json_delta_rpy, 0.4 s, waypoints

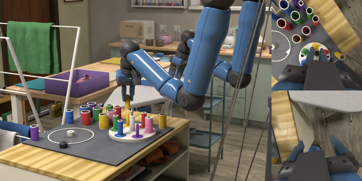R 474 -312 143, 35 -1 -94, -1 -100 0, 94. L 499 80 145, 22 -26 -94, -77 -64 0, 21. Base. Camera -384 1543 604, 48 -84 -24, -87 -50 -1

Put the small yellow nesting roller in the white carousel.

{"right": {"position": {"x": -0.1, "y": 0.1, "z": 0.1}}, "left": {"position": {"x": -0.1, "y": 0.0, "z": -56.1}, "rotation": {"roll": -0.1, "pitch": -0.2, "yaw": 0.1}, "grip": 0.19}, "base": {"forward": -0.3, "left": 0.9, "turn_left": 0.0}}
